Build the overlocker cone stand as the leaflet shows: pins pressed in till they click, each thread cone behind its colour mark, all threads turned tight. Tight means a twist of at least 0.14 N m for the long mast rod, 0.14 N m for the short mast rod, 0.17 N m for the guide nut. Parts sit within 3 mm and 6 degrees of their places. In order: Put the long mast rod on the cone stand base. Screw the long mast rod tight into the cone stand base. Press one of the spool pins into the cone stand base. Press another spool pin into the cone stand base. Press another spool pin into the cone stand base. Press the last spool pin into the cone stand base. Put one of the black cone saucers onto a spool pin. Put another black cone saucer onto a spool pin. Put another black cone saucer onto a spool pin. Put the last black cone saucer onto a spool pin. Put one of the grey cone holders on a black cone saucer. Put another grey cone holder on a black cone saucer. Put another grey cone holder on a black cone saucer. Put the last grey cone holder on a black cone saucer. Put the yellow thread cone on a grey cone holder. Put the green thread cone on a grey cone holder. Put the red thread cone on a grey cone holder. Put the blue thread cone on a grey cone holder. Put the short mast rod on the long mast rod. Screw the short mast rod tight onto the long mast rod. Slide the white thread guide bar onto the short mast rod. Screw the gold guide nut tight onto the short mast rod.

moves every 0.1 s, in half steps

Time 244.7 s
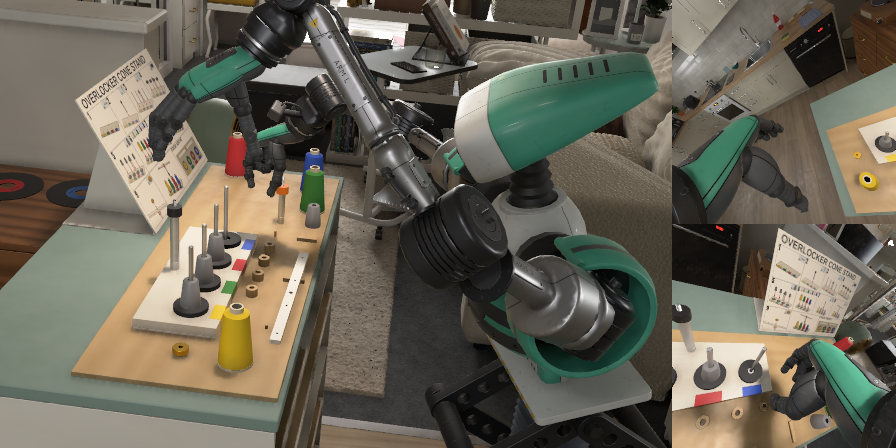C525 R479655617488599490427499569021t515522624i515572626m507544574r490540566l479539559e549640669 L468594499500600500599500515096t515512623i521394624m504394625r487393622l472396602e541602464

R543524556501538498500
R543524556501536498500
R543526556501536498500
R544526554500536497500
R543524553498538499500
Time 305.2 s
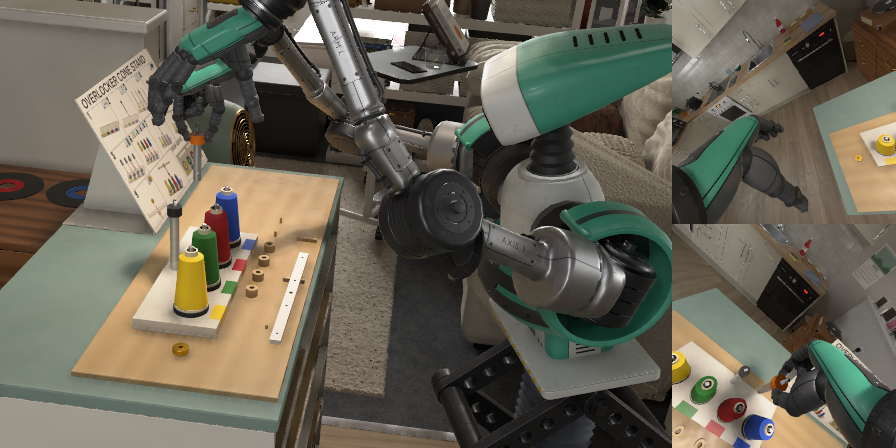C525 R449623592499600501400499498010t516528624i517562625m506545563r490543556l478542551e521631640 L468583499499600501599501515096t515512623i521394624m504394625r487393622l472396602e536601474

R457502434499478502500
R468516453498484503500
R481522473
R493514490499496502500
hold
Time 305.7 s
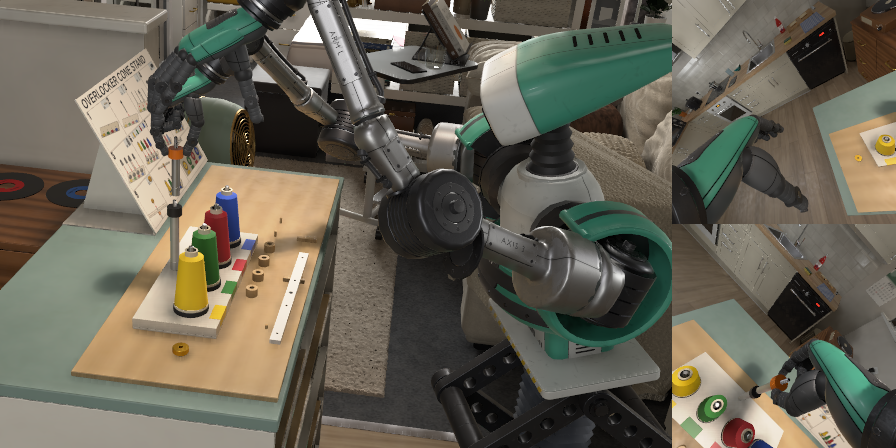C525 R443626583499600500401499487010t516528624i517562625m506545563r490543556l478542551e517630632 L467583499499600501599501515096t515512623i521394624m504394625r487393622l472396602e536601474

hold
hold
hold
R497506500502500501500
R494510501504500501500
R496508502
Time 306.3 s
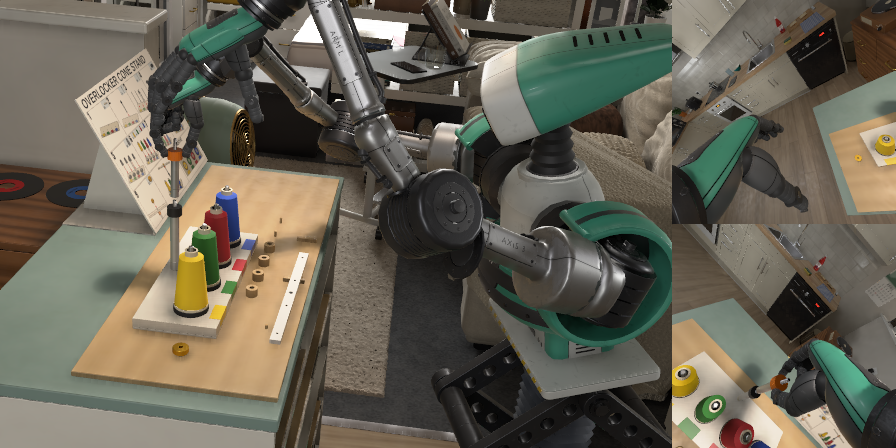C525 R442627584498600502401498487010t516528624i517562625m506545563r490543556l478542551e517631632 L467583499499600501599501515096t515512623i521394624m504394625r487393622l472396602e536601474

R500502500
hold
hold
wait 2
R500500500
R503504500
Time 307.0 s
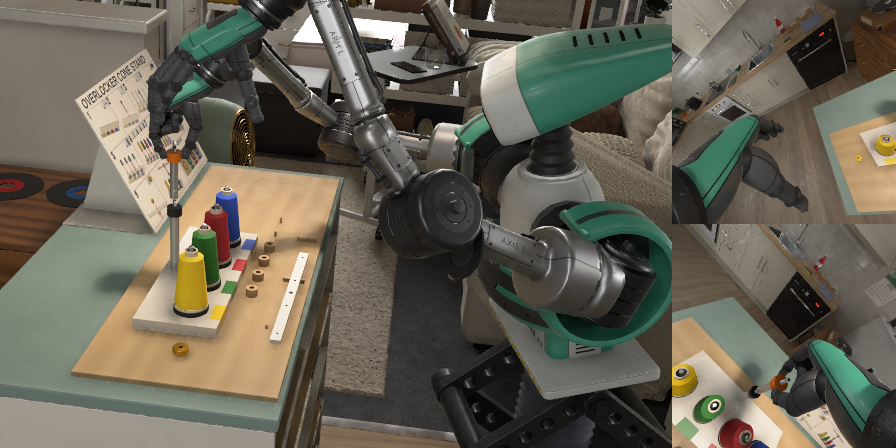C525 R442628584498600502401498487010t516528624i517562625m506545563r490543556l478542551e517631632 L467583499499600501599501515096t515512623i521394624m504394625r487393622l472396602e536601474

R503506500
R502508501
R502508501
R503508500
R501508498
